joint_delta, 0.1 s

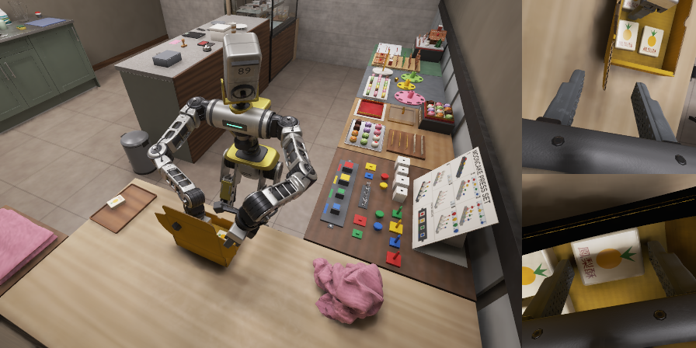R joints 77 6 -85 71 65 -85 67, 524 16 876, 20 -1 -98, -4 -100 1, 78. L joints 89 30 -56 51 91 -107 -68, 575 217 1086, -1 -42 -91, -100 3 -1, 50. Torso joints 402. Base. Camera 957 467 1780, -67 -27 -69, -38 93 0

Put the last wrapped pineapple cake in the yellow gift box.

R531505508522525473511500 L499501500502500500501500 B500500500
